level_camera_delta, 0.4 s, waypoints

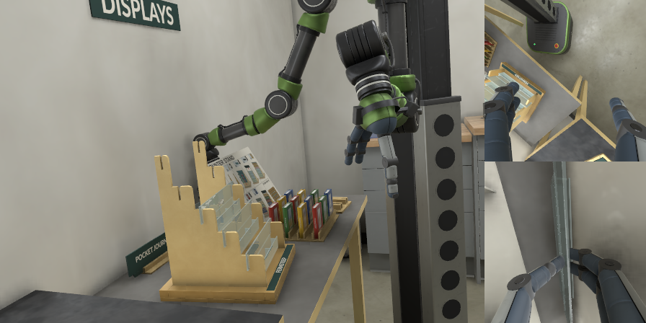R -186 414 1699, -36 92 14, -85 -38 35, 0, tips 0 -8 144, 12 9 146, -12 7 146. L 226 178 810, -5 97 25, 20 26 -95, 126, tips 0 75 145, 12 -74 147, -12 -74 147. Base. Camera 504, -2 16 99, 99 11 0

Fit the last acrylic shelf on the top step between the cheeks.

R501452500t500519490i500486493m500484492 L500500500500500500500 B500500500
